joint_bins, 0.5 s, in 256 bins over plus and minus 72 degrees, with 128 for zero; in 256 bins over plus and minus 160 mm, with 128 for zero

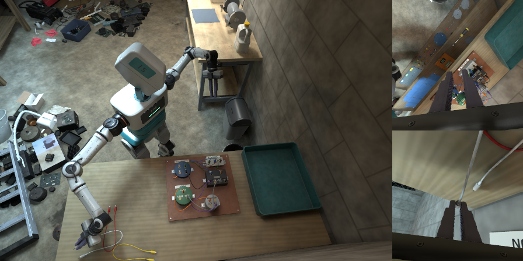R joints 101 84 -118 75 -131 85 108, 317 -798 81, -24 -69 -68, 94 -33 0, 11. L joints 75 102 -37 119 -58 87 122, 354 365 320, 45 -36 -82, 89 18 41, 20. Torso joints 375. Base. Camera 790 -489 1411, -28 44 -86, 79 62 6

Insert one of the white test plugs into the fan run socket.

151 154 163 153 130 142 77 0 128 128 128 128 128 128 128 40 128 128 128 128
